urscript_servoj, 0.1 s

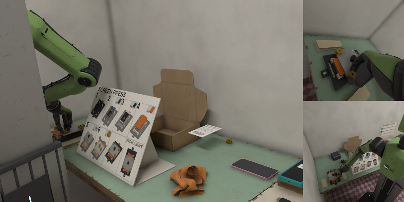R joints -27 42 104 -71 92, 295 -465 52, -1 0 -100, 34 -94 0, 24, tips 15 27 124, 24 65 125, 6 67 125, -10 43 56. Torso joints 805. Base. Camera -927 370 528, 61 -75 -26, -79 -60 -10
servoj([-0.4733, 0.7382, 1.8126, -1.2401, 1.6069])
rq_move(192)
set_thumb([0.015, 0.027, 0.124])
set_index([0.024, 0.065, 0.125])
set_middle([0.006, 0.067, 0.125])
set_ring([-0.010, 0.043, 0.056])
set_torso([0.805])
set_base([0.000, 0.000, 0.0000])

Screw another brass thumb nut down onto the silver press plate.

servoj([-0.6406, 0.8720, 1.7946, -0.7904, 1.3786])
rq_move(199)
set_thumb([0.014, 0.029, 0.124])
set_index([0.024, 0.063, 0.126])
set_middle([0.006, 0.065, 0.126])
set_ring([-0.010, 0.040, 0.066])
set_base([0.000, 0.000, 0.0001])
